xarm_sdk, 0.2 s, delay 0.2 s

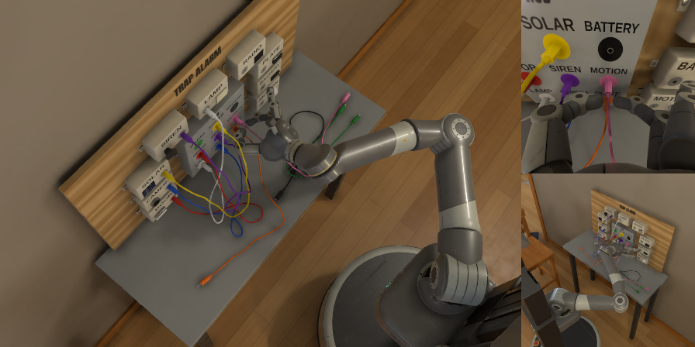R 740 93 149, 91 10 -39, 11 -99 0, 14, tips 0 -20 158, 30 120 161, 0 18 160, -30 118 162. Base. Camera 234 574 1490, 26 -28 -92, -70 -71 3
arm.set_servo_cartesian([739.8, 93.5, 149.1, -179.5, -67.0, 5.9])
arm.set_gripper_position(77)
arm.move_thumb(0.0, -19.6, 157.8)
arm.move_index(30.3, 119.9, 161.3)
arm.move_middle(0.0, 17.5, 159.8)
arm.move_ring(-30.3, 118.5, 162.4)
base.move(0.0, 0.0, 0.0)

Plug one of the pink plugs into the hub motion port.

arm.set_servo_cartesian([692.5, 82.3, 162.7, -180.7, -64.8, 6.5])
arm.set_gripper_position(112)
arm.move_thumb(0.0, -23.2, 158.8)
arm.move_index(30.3, 125.4, 156.8)
arm.move_middle(0.0, 19.5, 159.7)
arm.move_ring(-30.3, 124.4, 156.5)
